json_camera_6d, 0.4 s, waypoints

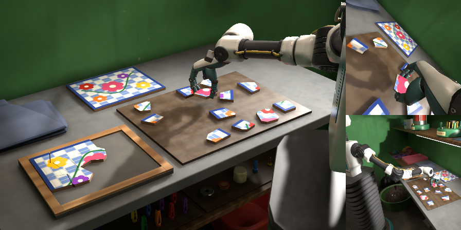R 97 -74 1527, 1 87 50, -73 -33 59, 46, tips 15 15 125, 24 75 126, 7 77 126, -10 43 55, -22 42 51. Base. Camera 1599, -1 -87 -49
{"arm": {"position": [0.097, -0.074, 1.527], "rotation": [-0.679, 0.371, -0.634, -0.734, -0.330, 0.593], "gripper": 0.046, "thumb": [0.015, 0.015, 0.125], "index": [0.024, 0.075, 0.126], "middle": [0.007, 0.077, 0.126], "ring": [-0.010, 0.043, 0.055], "little": [-0.022, 0.042, 0.051]}, "base": [0.000, 0.000, 0.000]}

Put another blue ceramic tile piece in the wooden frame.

{"arm": {"position": [0.003, -0.026, 1.423], "rotation": [-0.691, 0.367, -0.623, -0.722, -0.384, 0.575], "gripper": 0.031, "thumb": [0.016, 0.024, 0.124], "index": [0.024, 0.071, 0.125], "middle": [0.006, 0.072, 0.125], "ring": [-0.010, 0.044, 0.055], "little": [-0.022, 0.042, 0.051]}, "base": [0.000, 0.000, 0.000]}
